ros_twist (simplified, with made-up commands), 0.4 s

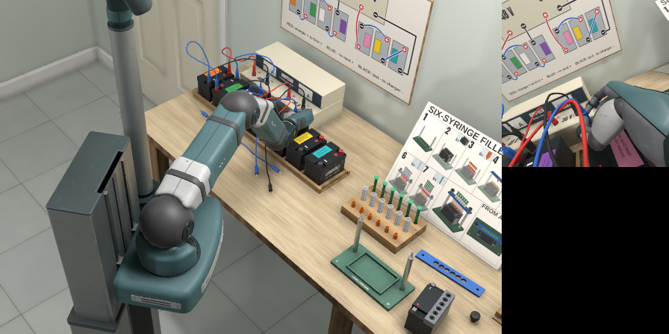R 237 774 895, -37 83 -41, 91 41 1, 0, tips 17 36 105, 19 56 108, 6 45 62. Base. Camera 411 -911 2226, -13 72 -68, 98 20 2

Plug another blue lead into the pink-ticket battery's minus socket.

twist: {linear: {x: -0.001, y: -0.003, z: -0.019}, angular: {x: 0.11, y: -0.19, z: 0.04}}
gripper: {position: 0.000}
thumb: {thumb_x: 0.000, thumb_y: 0.000, thumb_z: 0.000}
index: {index_x: 0.000, index_y: 0.000, index_z: 0.000}
middle: {middle_x: 0.000, middle_y: 0.000, middle_z: 0.000}
cmd_vel: {linear: {x: 0.000, y: 0.000}, angular: {z: 0.000}}
